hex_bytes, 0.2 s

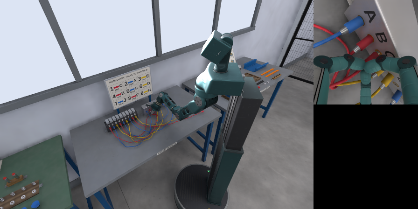R -111 985 1167, -32 82 48, 50 -28 82, 2, tips 0 -10 138, 5 3 133, -10 6 138. Base. Camera 1030, -5 62 79, 100 8 0

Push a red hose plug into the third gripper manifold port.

83A829839800800800F7F80081A7D97E57F27D68267F37CD800800800
